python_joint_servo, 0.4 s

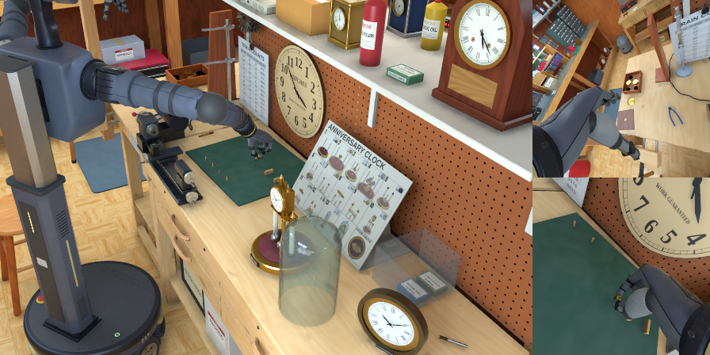R joints 73 89 -105 106 39 -38 71, 454 -507 53, 0 0 -100, 92 -39 0, 1, tips 15 35 124, 16 58 125, 7 44 63, -10 42 56, -21 41 51. L joints 108 43 -72 102 78 -98 56, 540 176 456, 0 0 -100, -100 0 0, 96, tips 15 12 123, 21 -106 124, 4 -106 125, -13 -107 122, -28 -104 102. Torso joints 720. Base. Camera -1114 -1381 1111, 74 40 -54, 48 -88 0
right.servo_j([1.278, 1.546, -1.831, 1.849, 0.680, -0.671, 1.241])
right.gripper.move(0.001)
right.move_thumb(0.015, 0.035, 0.124)
right.move_index(0.016, 0.058, 0.125)
right.move_middle(0.007, 0.044, 0.063)
right.move_ring(-0.010, 0.042, 0.056)
right.move_little(-0.021, 0.041, 0.051)
left.servo_j([1.892, 0.749, -1.249, 1.782, 1.359, -1.712, 0.980])
left.gripper.move(0.096)
left.move_thumb(0.015, 0.012, 0.123)
left.move_index(0.021, -0.106, 0.124)
left.move_middle(0.004, -0.106, 0.125)
left.move_ring(-0.013, -0.107, 0.122)
left.move_little(-0.028, -0.104, 0.102)
torso.move(0.720)
base.move(0.000, 0.000, 0.000)

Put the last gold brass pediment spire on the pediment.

right.servo_j([1.304, 1.588, -1.792, 1.884, 0.754, -0.709, 1.158])
right.gripper.move(0.000)
right.move_thumb(0.016, 0.046, 0.121)
right.move_index(0.018, 0.048, 0.121)
right.move_middle(0.006, 0.045, 0.063)
right.move_ring(-0.010, 0.043, 0.056)
